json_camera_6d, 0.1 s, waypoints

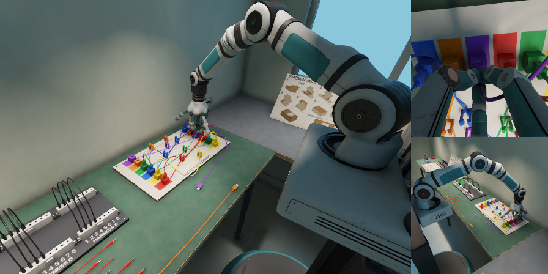R -44 -51 1076, -7 84 54, -10 53 -84, 75, tips 0 -10 146, 10 -3 147, 69 95 129, -5 7 146, -112 -36 129. Base. Camera 1367, 7 -84 -54
{"arm": {"position": [-0.044, -0.051, 1.076], "rotation": [0.992, 0.113, -0.052, -0.105, 0.528, -0.843], "gripper": 0.075, "thumb": [0.000, -0.010, 0.146], "index": [0.010, -0.003, 0.147], "middle": [0.069, 0.095, 0.129], "ring": [-0.005, 0.007, 0.146], "little": [-0.112, -0.036, 0.129]}, "base": [0.000, 0.000, 0.000]}

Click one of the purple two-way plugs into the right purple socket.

{"arm": {"position": [-0.044, -0.051, 1.075], "rotation": [0.992, 0.113, -0.052, -0.104, 0.528, -0.843], "gripper": 0.072, "thumb": [0.000, -0.010, 0.148], "index": [0.003, -0.002, 0.147], "middle": [0.069, 0.095, 0.129], "ring": [-0.002, 0.004, 0.146], "little": [-0.110, -0.036, 0.130]}, "base": [0.000, 0.000, 0.000]}
